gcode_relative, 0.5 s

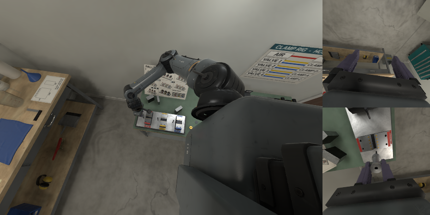R 377 -293 172, -1 0 -100, -1 100 0, 30. L 337 422 304, 36 22 -91, -14 97 18, 94. Base. Head -80 69. Camera 170 -55 997, 6 -36 -93, -98 -17 0

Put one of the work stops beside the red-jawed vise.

T1 G91 G1 X-0.4 Y0.2 Z-61.5 A0.1 B-0.3 C0.0 S0.1
